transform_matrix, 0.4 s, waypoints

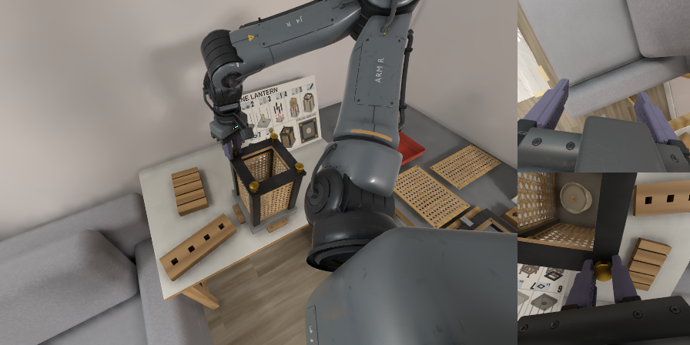R 274 -506 266, 0 0 -100, 63 78 0, 24. L 639 96 165, 25 -7 -96, 0 -100 7, 94. Base. Head -86 52. Camera 166 -75 718, 4 -62 -79, -100 -7 0
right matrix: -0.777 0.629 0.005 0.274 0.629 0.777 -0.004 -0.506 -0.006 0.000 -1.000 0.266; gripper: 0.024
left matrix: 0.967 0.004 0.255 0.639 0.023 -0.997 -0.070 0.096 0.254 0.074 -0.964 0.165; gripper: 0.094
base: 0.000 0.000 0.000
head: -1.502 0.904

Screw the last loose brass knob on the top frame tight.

right matrix: -0.637 0.771 0.002 0.273 0.771 0.637 -0.004 -0.506 -0.004 0.000 -1.000 0.266; gripper: 0.039
left matrix: 0.968 0.002 0.252 0.638 0.021 -0.997 -0.071 0.095 0.252 0.074 -0.965 0.165
head: -1.500 0.904
